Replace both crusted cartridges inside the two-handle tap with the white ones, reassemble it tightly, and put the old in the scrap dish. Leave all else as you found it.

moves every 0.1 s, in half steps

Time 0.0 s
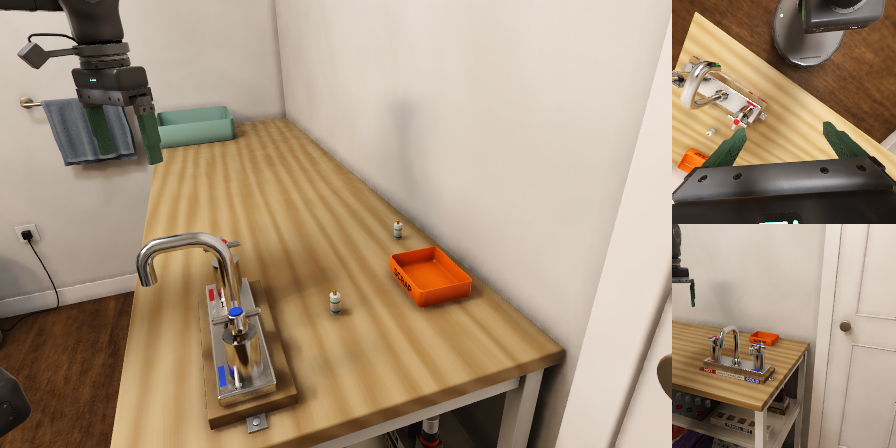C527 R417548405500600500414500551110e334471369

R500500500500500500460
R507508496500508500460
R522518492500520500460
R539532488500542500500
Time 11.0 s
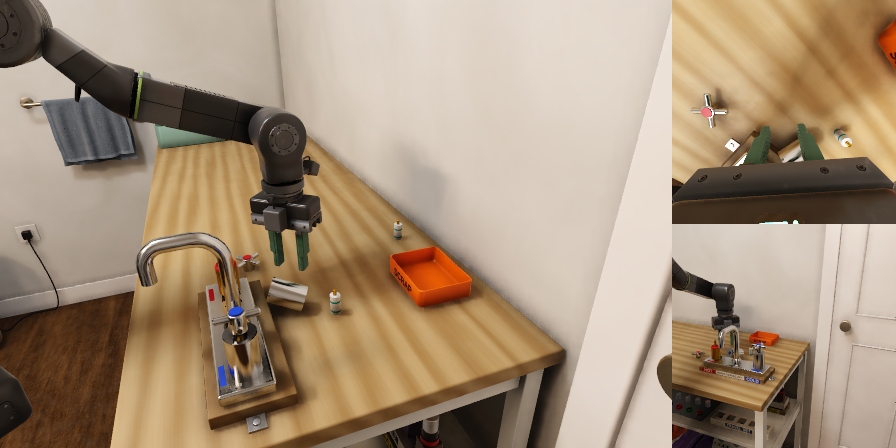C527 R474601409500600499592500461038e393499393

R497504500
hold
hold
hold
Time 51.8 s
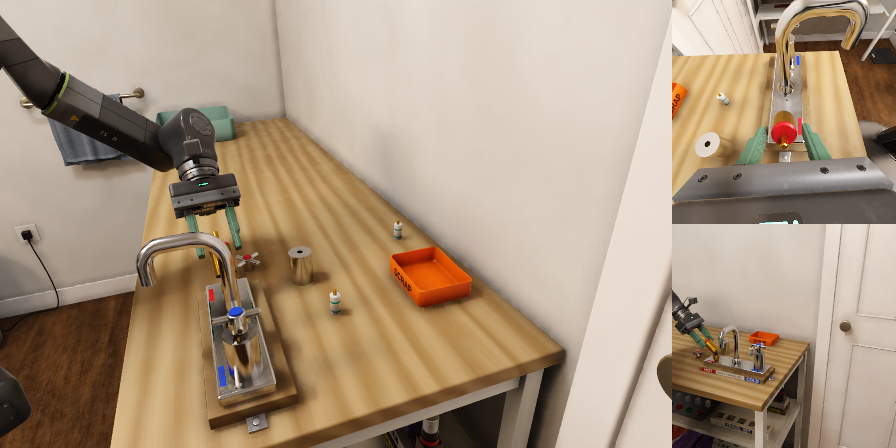C527 R446589401530571436410500457051e370488403

R502506490
hold
R497498500
R497498500500500500460
R497498500500500500460
R499498498500500500460
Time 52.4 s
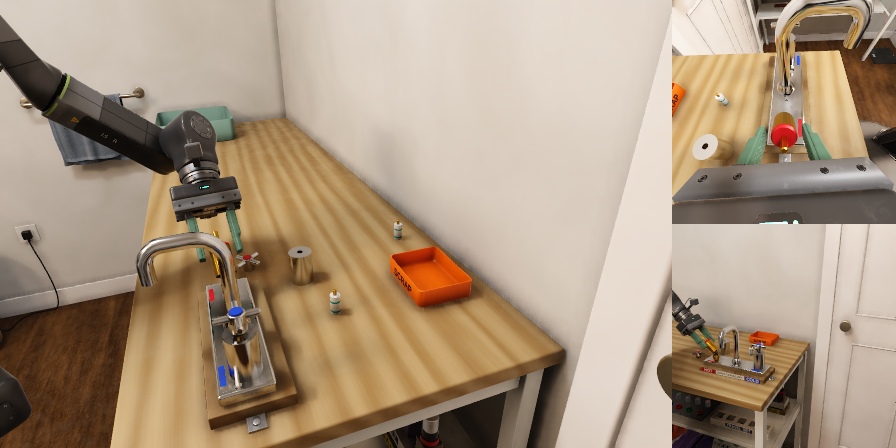C527 R446590401530571436410500457045e371488403

hold
R497498500500500500466
hold
hold
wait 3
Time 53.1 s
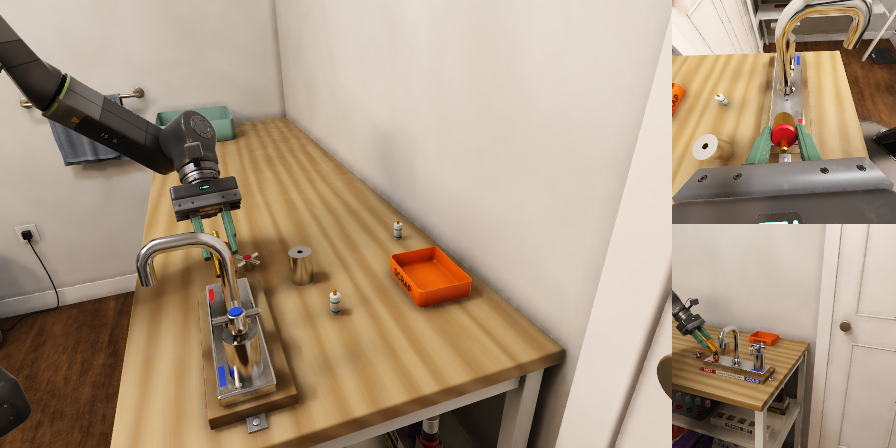C527 R446590401530571436410499457035e371488403

R499498498506500501500
R499496496514500504500
R499494496518500509500
R501494494518500509500
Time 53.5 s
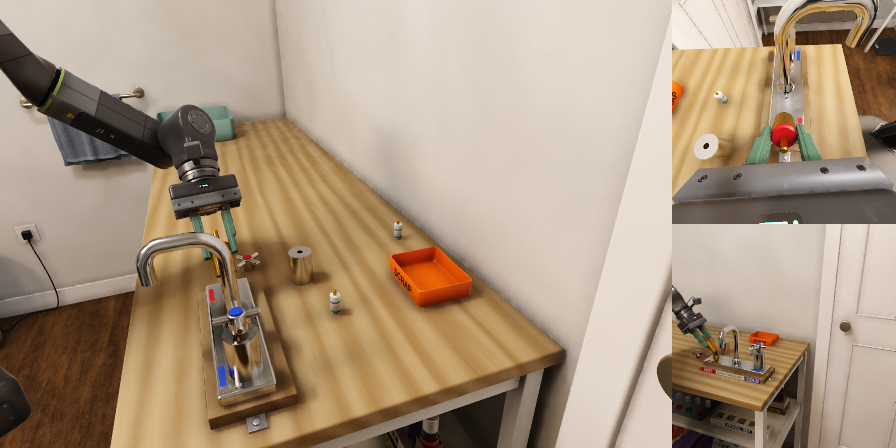C527 R446589400527577442410500457035e369486400

R501494494519502507500
R501494494519500507500
R501494494519500507500
R501494494520500509500
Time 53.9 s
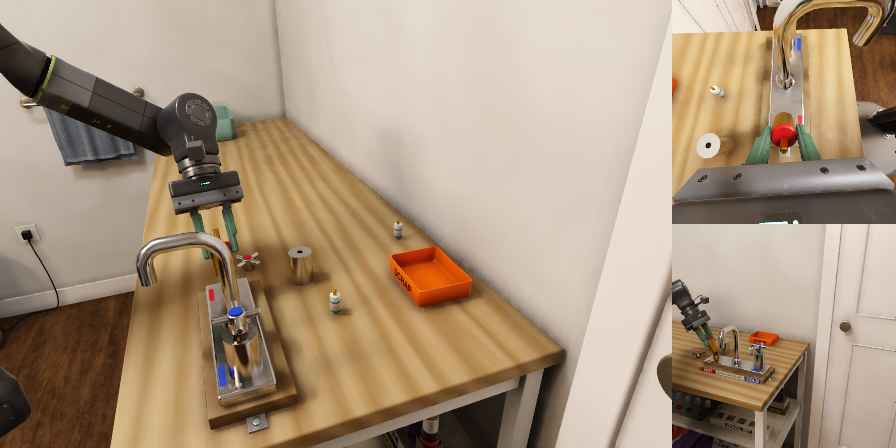C527 R447588399522586453409500458035e368484395

R501494494518500509500
R501494494518500509500
R499494496519500507500
R501494494519500507500
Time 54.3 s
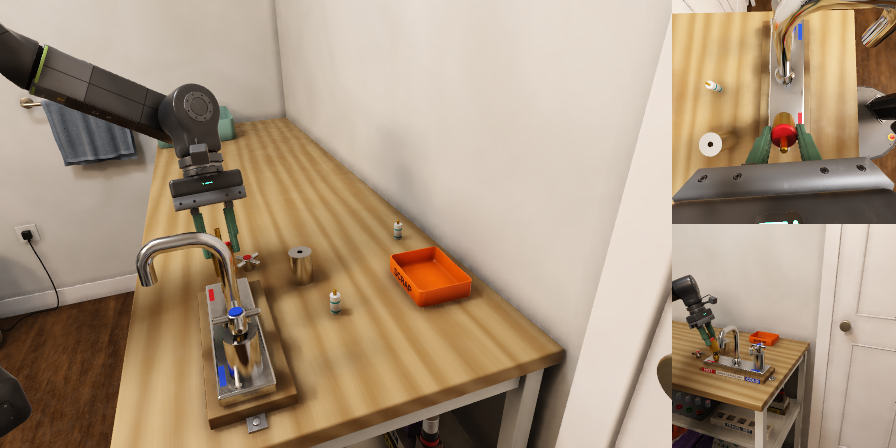C527 R447588398516593466409500458035e367482390

R501494494518500509500
R501496494518500509500
R501496494519500507500
R498496494519500507500
